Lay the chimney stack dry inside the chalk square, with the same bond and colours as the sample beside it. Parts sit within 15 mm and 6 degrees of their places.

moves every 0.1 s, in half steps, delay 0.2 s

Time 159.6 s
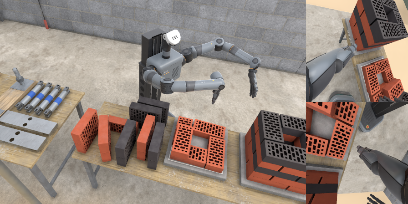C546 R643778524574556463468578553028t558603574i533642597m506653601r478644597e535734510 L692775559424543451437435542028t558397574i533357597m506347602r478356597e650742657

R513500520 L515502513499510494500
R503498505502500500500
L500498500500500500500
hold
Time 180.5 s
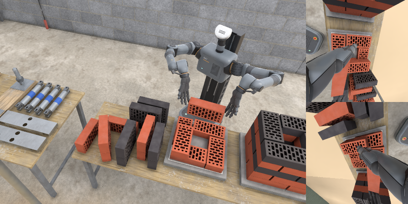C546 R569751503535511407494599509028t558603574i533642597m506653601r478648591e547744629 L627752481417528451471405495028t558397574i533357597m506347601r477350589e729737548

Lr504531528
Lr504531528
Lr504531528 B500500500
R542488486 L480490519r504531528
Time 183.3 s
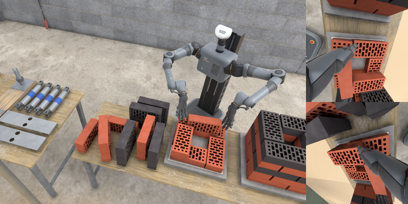C546 R572794504534508406492599506028t558603574i533642597m506653601r479633607e541762633 L635797490418529451470405494028t558397574i533357597m506347601r478355596e740743557

R556496541r501494505 L481498543
R559500542r501495504 L479500544506488525500r503527520
R559506544r500496503 L477504542
R557514545497504470500 L474506541r503527521
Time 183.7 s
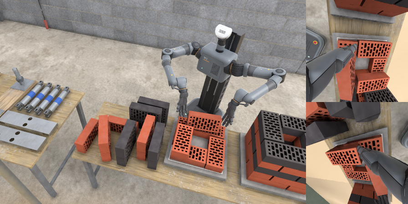C546 R574793513534508406491599506028t558603574i533642597m506653601r479635606e538759641 L637797499418530452469405493028t558397574i533357597m506347601r478357598e743744562

R555520543r501493506 L476510538504486526500r503528523
R550522540r501491508 L475512536r504530524
R547524537r501490511 L477514534r504530526
R543520529 L478510530r504530527
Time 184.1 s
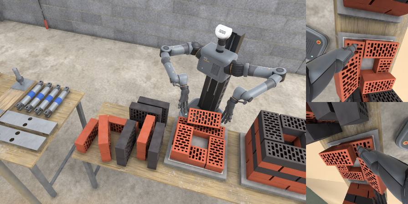C546 R578797524535509407493599507028t558603574i533642597m506653601r478645596e534759649 L638802507418530451469405492028t558397574i533357597m506347601r478351591e745744565

R539514520 L477506524r504530527e502506500
R533504511r502483517 L475496516
R531496503r502482519 Lr504531528
Rr502481520 Lr504531528
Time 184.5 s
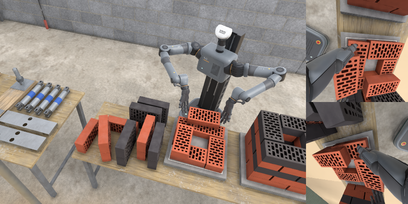C546 R580802530535509407493600507028t558603574i533642597m506653601r477650590e533760652 L639807511418529451470405494028t558397574i533357597m506347601r477350589e746745567

Rr502482518 Lr504531528
R532490495r502482518 Lr504531528
R528490490r502481519 L471484500r504531528
R526490480r502481519 L469484489r504531528
R519492465r502480520 L464484475508488525500r504531528
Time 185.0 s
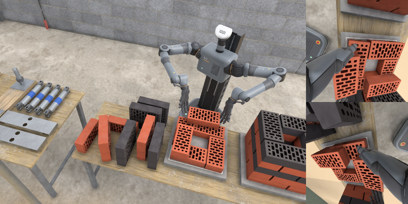C546 R580803530536509407493600507028t558603574i533642597m506653601r478649590e533760652 L639807511418529451470405494028t558397574i533357597m506347601r477350589e745745566

R514492452494510475500r502479521 L459486462r504531528
R510494444r503477523 L457488454508490525500r504531528
R507496439r503476524 L457488452r504533529
R508496445489512480500r503474525 L460488458505488523500
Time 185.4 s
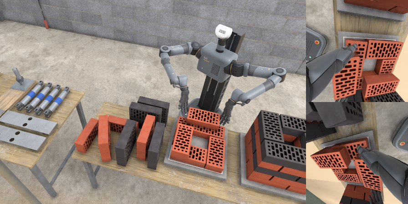C546 R579803525536511407495599510028t558603574i533642597m506653601r477650589e535762647 L636807506417529452470405494028t558397574i533357597m506347601r477349588e742744560

R513496456 L466490469503488522500r504533529
R516500470490510482500r503473525 L474492483502490520500r504533528
R517504484r503473525 L480496494r504531527
R515508493490508484500r503472524 L485498499504490518500r504532526
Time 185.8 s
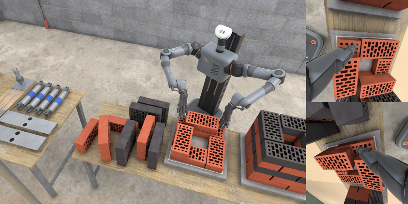C546 R575804517535512407494599510028t558603574i533642597m506653601r478648592e537765642 L634809497416529453470405495028t558397574i533357597m506347601r478352592e738743556

R511510495491508486500r503471524 L490500500503492516500r504532525
R500512498492506490500 L502506500503494512500r504531524
R486516503493504495500 L516512500501496506500
R480510504491504498500r502478515 L516510498498502502500r503525517
